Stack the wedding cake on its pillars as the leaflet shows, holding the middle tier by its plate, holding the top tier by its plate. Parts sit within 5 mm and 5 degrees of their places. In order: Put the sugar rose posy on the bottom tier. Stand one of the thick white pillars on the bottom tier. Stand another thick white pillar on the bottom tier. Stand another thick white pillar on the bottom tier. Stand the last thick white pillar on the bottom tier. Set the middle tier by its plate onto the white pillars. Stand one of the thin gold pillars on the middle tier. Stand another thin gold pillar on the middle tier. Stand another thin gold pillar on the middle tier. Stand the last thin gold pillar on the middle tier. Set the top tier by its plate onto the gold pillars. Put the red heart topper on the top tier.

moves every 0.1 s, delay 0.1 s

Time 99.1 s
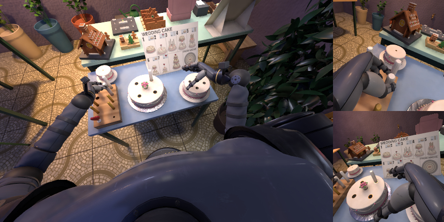C564 R523608353421562499489488599096t515488623i521606624m504606625r487607622l472604602e572630266 L402640365542564564584500446008t515469624i516436625m507456568r490460561l479460555e383606243 E484564

L500471500m500500497r500499498l500499498e489487502
L503461501e488485505
L509458503e491487509
L522459507m500499499r500499499e499493517
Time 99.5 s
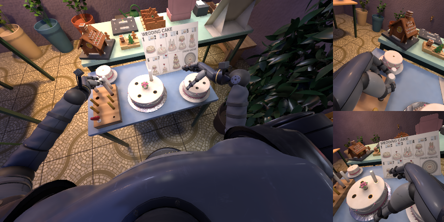C564 R523608353421562499489488599096t515488623i521606624m504606625r487607622l472604602e572630266 L403627366541564565584500446008t515469624i516436625m507456565r490459558l478459553e380601244 E484564

L534463511e507500525
L542469513e515505531
L546474515e520507534
L549481516e525507536
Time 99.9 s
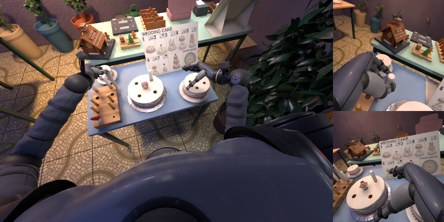C564 R523608353421562499489488599096t515488623i521606624m504606625r487607622l472604602e572630266 L418612370541564564584500446008t515469624i516436625m507455564r490459558l478459553e382601254 E484564

L551488516e529508535
L551499516e532510531
L547508515
L533517510
